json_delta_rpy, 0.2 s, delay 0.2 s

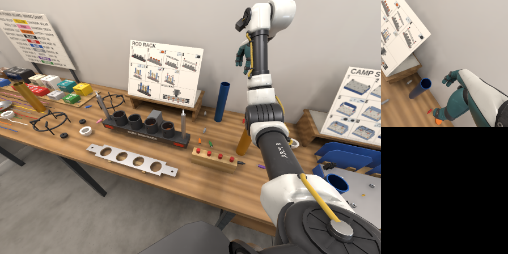R 549 -552 361, 0 0 -100, 93 -38 0, 66, tips 15 6 125, 24 87 125, 6 88 126, -10 40 66, -21 39 59. Base. Head -28 42. Camera 94 -44 620, 62 -35 -71, -47 -88 2

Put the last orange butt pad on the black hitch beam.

{"arm": {"position": {"x": -0.3, "y": -0.2, "z": -18.6}}}
